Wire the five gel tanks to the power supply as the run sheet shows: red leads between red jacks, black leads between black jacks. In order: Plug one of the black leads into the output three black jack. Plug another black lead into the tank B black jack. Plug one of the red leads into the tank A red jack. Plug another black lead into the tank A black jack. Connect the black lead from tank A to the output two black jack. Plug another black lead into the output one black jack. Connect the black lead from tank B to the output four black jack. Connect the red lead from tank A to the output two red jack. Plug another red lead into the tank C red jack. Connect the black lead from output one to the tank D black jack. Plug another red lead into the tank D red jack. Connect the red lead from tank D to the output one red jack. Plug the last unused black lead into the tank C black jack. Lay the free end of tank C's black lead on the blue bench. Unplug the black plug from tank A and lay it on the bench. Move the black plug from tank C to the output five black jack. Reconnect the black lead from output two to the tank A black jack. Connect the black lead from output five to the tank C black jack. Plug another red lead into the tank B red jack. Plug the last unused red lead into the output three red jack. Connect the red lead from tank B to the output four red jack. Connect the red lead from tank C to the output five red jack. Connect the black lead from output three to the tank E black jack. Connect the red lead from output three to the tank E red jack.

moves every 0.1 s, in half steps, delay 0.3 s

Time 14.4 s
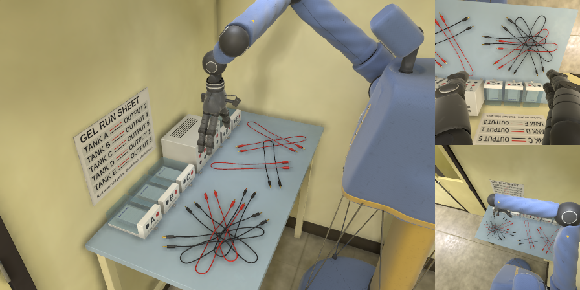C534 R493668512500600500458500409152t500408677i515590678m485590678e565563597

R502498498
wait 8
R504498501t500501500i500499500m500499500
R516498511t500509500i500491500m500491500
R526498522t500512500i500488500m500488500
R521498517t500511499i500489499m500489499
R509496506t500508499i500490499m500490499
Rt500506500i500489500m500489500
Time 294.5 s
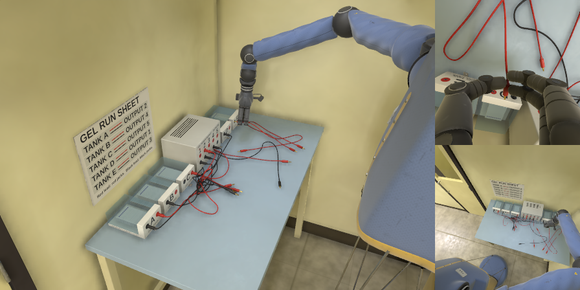C534 R526732642493600500479499402001t500486659i515508659m485512660e627599611

R489524506
R494510501
R498500498502500502500
hold
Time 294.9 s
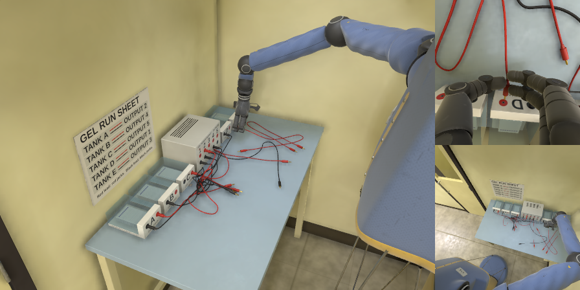C534 R523744647493600502466500406001t500486659i515508659m485512660e621607609

hold
hold
R500496498
R496496499502500500500
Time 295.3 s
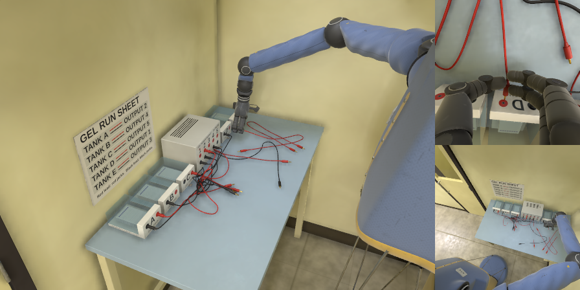C534 R522745647492600503466500406001t500486659i515508659m485512660e620609609

R494496501502502502500
R491496502502502502500
R493496503
R492496500
R492496500
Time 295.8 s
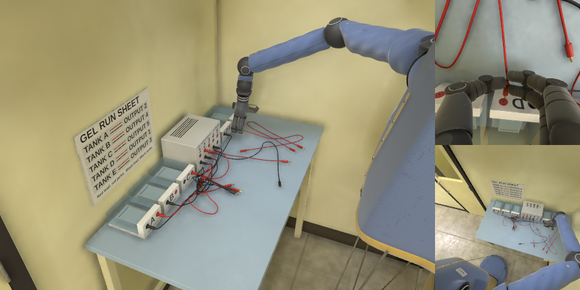C534 R521745648491600504465500406001t500486659i515508659m485512660e620609609

R492496500
R492496500
R492494500
R489494502
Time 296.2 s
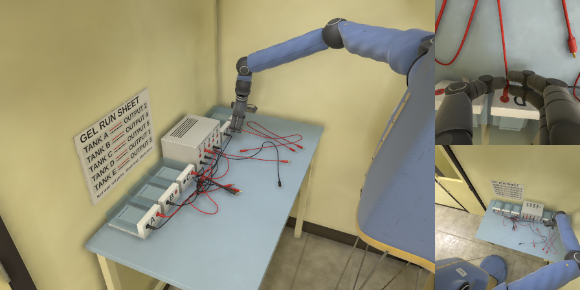C534 R519745649491600504465501406001t500486659i515508659m485512660e618609608

R487496503
R489496502
R487494502
R485494503
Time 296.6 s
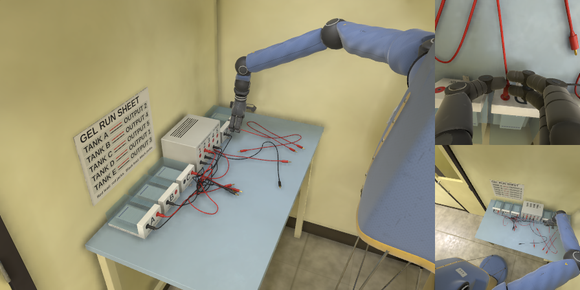C534 R518745650491599504465500406001t500487659i515508659m485512660e616610608

R485496503
R483494503
R483494503
R494494499
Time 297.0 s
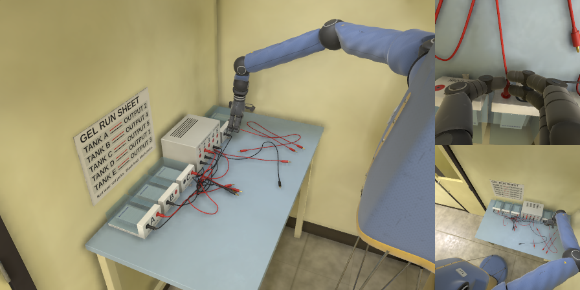C534 R517745651491600504465501406001t500487659i515508659m485513661e614610607

R499494496
R503494495
R503494495
hold
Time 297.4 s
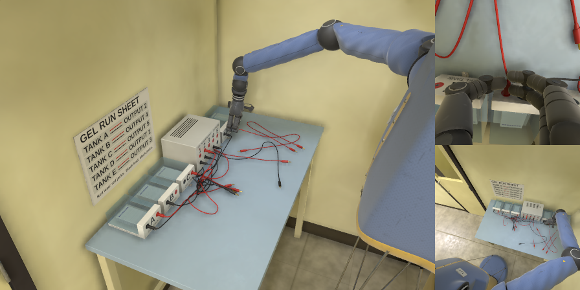C534 R515745651491600504465501406001t500487659i515508659m485513661e613610607

hold
hold
Rt500505497m500495497
Rt500500498i500504500m500500498
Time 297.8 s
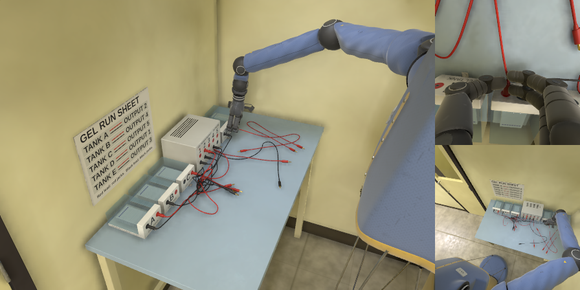C534 R516745651491599504465501406001t500487659i515508659m485512661e614610607

Rt500495500i500509501m500505499
Rt500493500i500510501m500506499
Rt500494500i500508501m500506500
hold
hold
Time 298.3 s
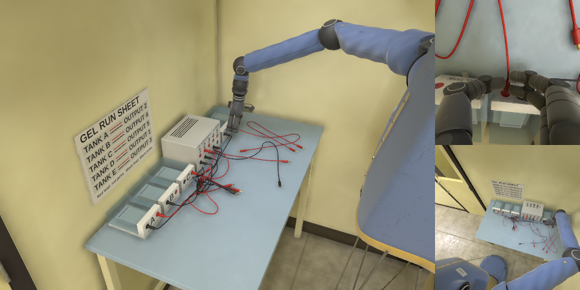C534 R516745651491599504465501406007t500484659i515513659m485515660e614610607

hold
R503486496
R506466493
R509444486500496500500
R513426474500488498500
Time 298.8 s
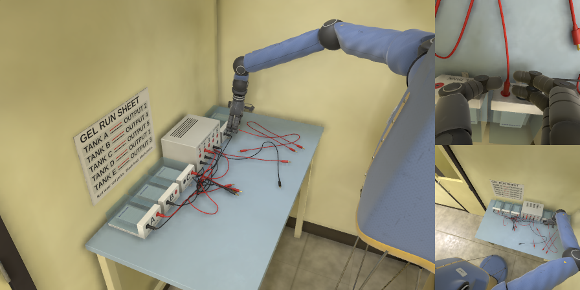C534 R516745651491599504465501406017t500480658i515519660m485519660e614610607

R524428452499474496500
R539446428497462493500
R547474410498454491500e531472506
R547500399498452491500
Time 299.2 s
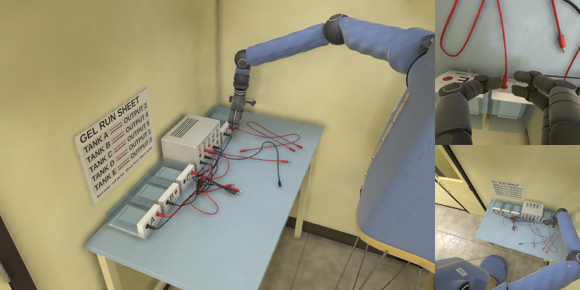C534 R517735648491599504469501405017t500480658i515519660m485519660e620604609

R534524403498454491500
R517544416498462491500
R505554434497472493500
R507556456499484496500
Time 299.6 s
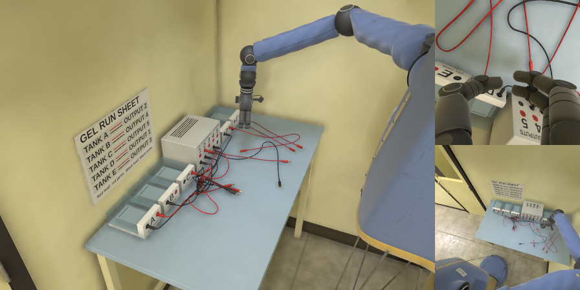C534 R527728629495600502502502400017t500480658i515519660m485519660e630597611

R509550475
R507538487500498500500
R504524491
hold
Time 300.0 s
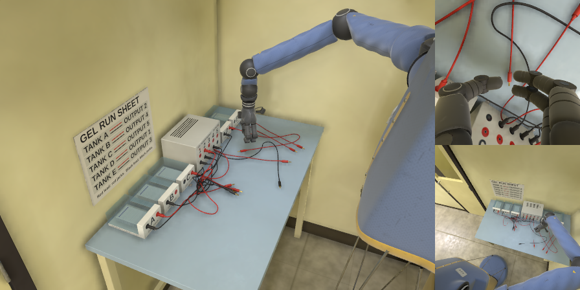C534 R530740616500600500523500403017t500480658i515519660m485519660e626602610

hold
R500496498
hold
hold
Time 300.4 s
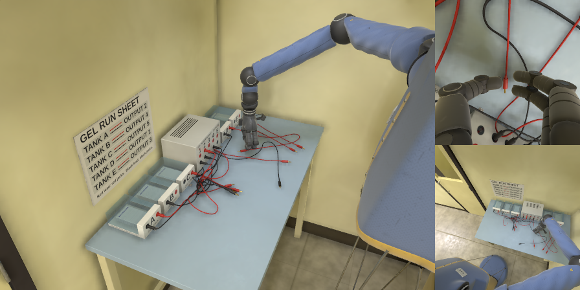C534 R530747614500600500524500403017t500480658i515519660m485519660e625605610

R500518500500496500500e484508497
R498536502498494500500
R498538502500496500500
R498530500
R501516496
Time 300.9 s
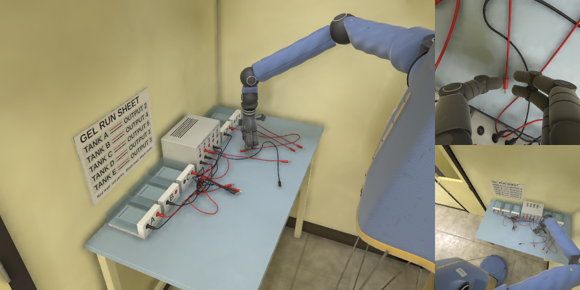C534 R530748614500600500525500403017t500480658i515519660m485519660e624605610

hold
hold
hold
hold
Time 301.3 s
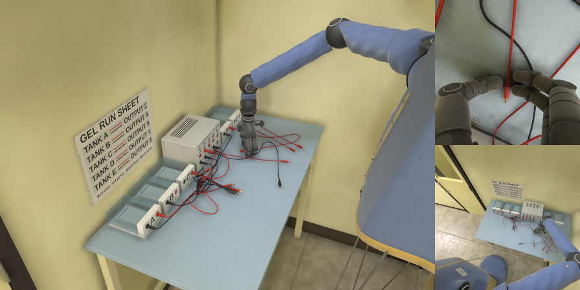C534 R530756615500600500527500404017t500480658i515519660m485519660e621609609

Rt500505500i500496500m500496500
R500496498t500506500i500495500
Ri500495500m500496500
Rt500504500i500495500m500495500
